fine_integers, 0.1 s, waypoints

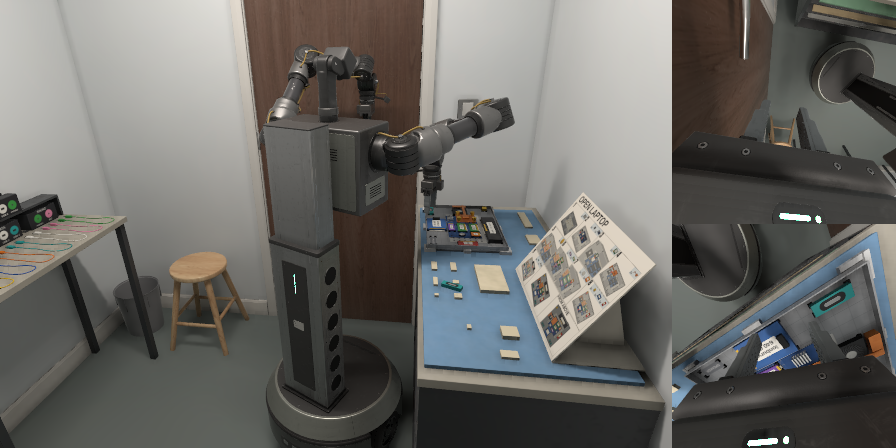R 408 -208 881, 0 0 -100, 99 12 0, 67. L 537 160 1123, 0 1 -100, -93 -37 -1, 38. Base. Camera -1060 -851 1509, 73 55 -40, 59 -81 -4
40844,-20807,88055,-20875,-23474,16,6681,53689,16047,112294,-25905,17660,3,3756,0,0,0

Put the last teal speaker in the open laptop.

40843,-20827,88046,-20778,-23622,-31,6583,53710,16114,112378,-25811,17711,-75,3756,-1,0,-511
